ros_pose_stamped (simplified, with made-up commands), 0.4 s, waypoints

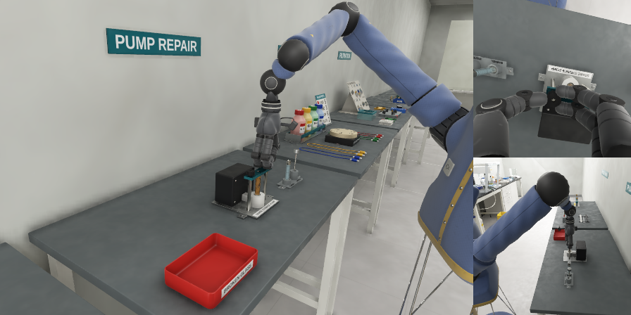R 696 -18 946, -1 1 -100, 26 97 1, 12, tips 0 -19 158, 15 15 160, -15 16 160. Camera 623 958 1289, 17 -94 -31, -98 -19 4
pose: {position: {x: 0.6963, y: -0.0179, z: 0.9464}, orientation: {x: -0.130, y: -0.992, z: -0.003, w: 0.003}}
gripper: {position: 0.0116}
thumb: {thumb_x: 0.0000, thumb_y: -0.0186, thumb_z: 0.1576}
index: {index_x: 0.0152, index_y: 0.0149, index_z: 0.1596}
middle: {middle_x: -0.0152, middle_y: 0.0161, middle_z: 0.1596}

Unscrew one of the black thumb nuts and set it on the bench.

pose: {position: {x: 0.6998, y: -0.0181, z: 0.9471}, orientation: {x: 0.273, y: -0.962, z: -0.002, w: 0.001}}
gripper: {position: 0.0002}
thumb: {thumb_x: 0.0000, thumb_y: -0.0015, thumb_z: 0.1470}
index: {index_x: 0.0152, index_y: -0.0006, index_z: 0.1511}
middle: {middle_x: -0.0152, middle_y: -0.0004, middle_z: 0.1508}
